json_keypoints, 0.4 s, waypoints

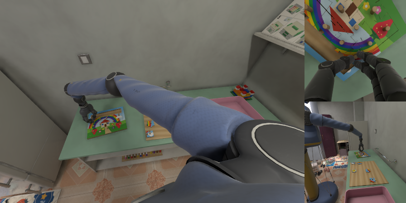R 940 95 40, 0 0 -100, -51 86 0, 1, tips 0 -14 176, 15 12 179, -15 7 176. Base. Head -31 45. Camera 129 -43 902, 60 -36 -71, -51 -86 0
{"arm": {"points": [939.4, 95.1, 159.9, 945.0, 86.0, 39.9, 934.4, 103.8, 39.9], "thumb": [0.0, -13.6, 176.4], "index": [15.2, 12.4, 178.6], "middle": [-15.2, 6.8, 176.3]}, "base": [0.0, 0.0, 0.000], "head": [-0.537, 0.786]}

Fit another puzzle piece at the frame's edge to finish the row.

{"arm": {"points": [939.6, 95.4, 154.5, 945.1, 86.7, 34.5, 934.9, 103.9, 34.4], "thumb": [0.0, -10.3, 175.1], "index": [15.2, 6.8, 176.4], "middle": [-15.2, 7.2, 176.4]}}
